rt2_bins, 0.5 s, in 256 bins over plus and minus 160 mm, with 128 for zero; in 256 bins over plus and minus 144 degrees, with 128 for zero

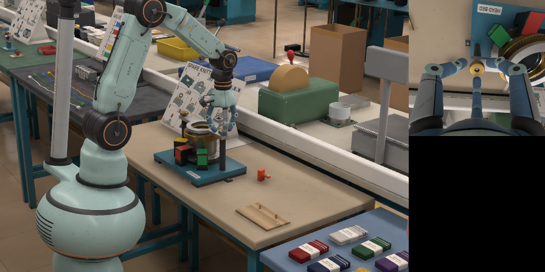R 410 -21 185, 0 0 -100, 46 89 0, 41, tips 0 -29 146, 25 14 147, -25 14 147. Base. Camera -891 -1615 937, 57 74 -35, 79 -61 0

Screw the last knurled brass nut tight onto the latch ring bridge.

0 128 128 128 128 128 185 184 128 129 127 127 127 128 129 128 128 128 128 128
